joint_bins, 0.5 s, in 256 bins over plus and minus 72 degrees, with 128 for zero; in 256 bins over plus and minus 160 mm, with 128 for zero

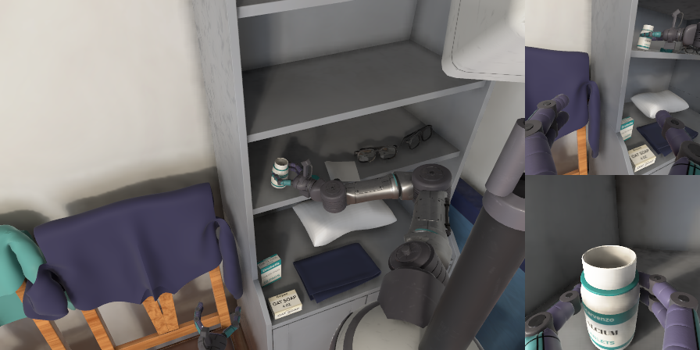R joints 55 96 114 121 -9 45 12, 395 -405 1149, 95 -31 -5, -31 -95 0, 36, tips 0 -25 96, 8 22 96, -8 22 97. L joints 112 11 20 103 -75 65 94, 377 -21 1061, 34 -94 0, -94 -34 0, 70, tips 0 41 96, 8 -40 97, -8 -41 96. Torso joints 410. Camera 78 325 1798, 35 -68 -64, -90 -42 -4

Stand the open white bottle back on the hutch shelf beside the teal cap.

128 127 127 127 127 128 129 66 128 122 130 128 134 130 128 134 130 128 128 128 128 128 128 128 216 128 128 128 128 128 128 128 128 128 128
